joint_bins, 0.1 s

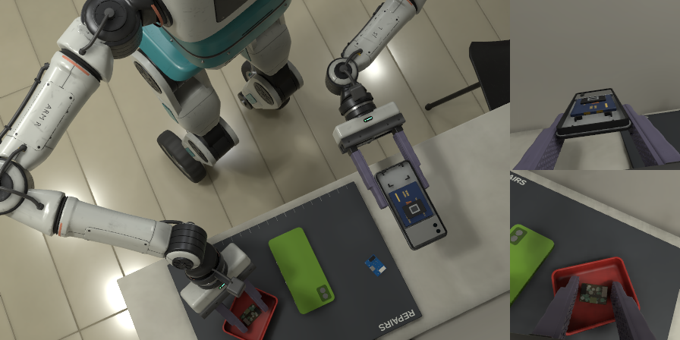R joints 78 78 -94 111 -123 49 45, 534 -387 29, 58 1 -82, 3 -100 0, 43. L joints 49 25 -88 107 -41 -64 -87, 566 -25 110, 95 -32 -1, -32 -95 0, 76. Torso joints 369. Camera 553 -395 1218, -18 17 -97, 68 73 0

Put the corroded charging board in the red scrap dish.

130 129 129 130 130 131 127 104 128 128 128 128 128 128 128 120 128
